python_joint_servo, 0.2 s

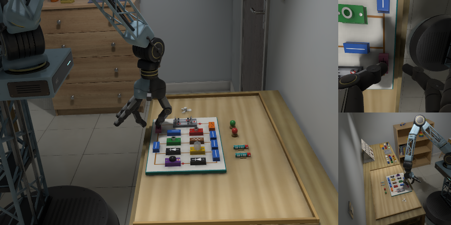R joints 57 47 53 132 -67 40 -129, 502 -101 61, -5 0 -100, -100 5 5, 30, tips 0 -27 174, 30 120 161, 0 27 178, -30 122 160. Torso joints 489. Base. Camera 578 -1379 708, -1 90 -43, 100 -2 -6
arm.servo_j([1.002, 0.820, 0.923, 2.311, -1.173, 0.695, -2.253])
arm.gripper.move(0.030)
arm.move_thumb(0.000, -0.027, 0.174)
arm.move_index(0.030, 0.120, 0.161)
arm.move_middle(0.000, 0.027, 0.178)
arm.move_ring(-0.030, 0.122, 0.160)
torso.move(0.489)
base.move(0.000, 0.000, 0.000)

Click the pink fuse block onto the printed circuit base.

arm.servo_j([0.976, 0.854, 0.890, 2.299, -1.192, 0.696, -2.242])
arm.gripper.move(0.033)
arm.move_thumb(0.000, -0.029, 0.176)
arm.move_index(0.030, 0.125, 0.157)
arm.move_ring(-0.030, 0.125, 0.157)
torso.move(0.487)
